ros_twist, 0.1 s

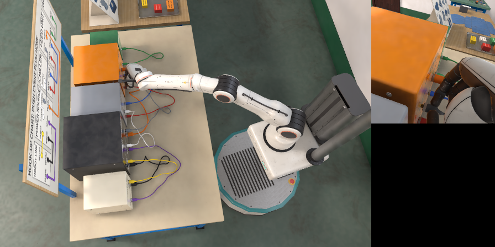R 715 -594 106, 39 -9 -92, -23 -97 0, 0, tips 23 52 154, 26 81 156, 9 64 89, -14 61 79, -31 60 72. Base. Camera 733 342 1683, -15 -35 -93, -94 33 3

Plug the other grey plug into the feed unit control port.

twist: {linear: {x: 0.018, y: -0.003, z: 0.002}, angular: {x: 0.00, y: 0.00, z: 0.00}}
gripper: {position: 0.001}
thumb: {thumb_x: 0.000, thumb_y: 0.000, thumb_z: 0.000}
index: {index_x: 0.000, index_y: 0.000, index_z: 0.000}
middle: {middle_x: 0.000, middle_y: 0.000, middle_z: 0.000}
ring: {ring_x: 0.000, ring_y: 0.000, ring_z: 0.000}
little: {little_x: 0.000, little_y: 0.000, little_z: 0.000}
cmd_vel: {linear: {x: -0.003, y: 0.000}, angular: {z: -0.01}}
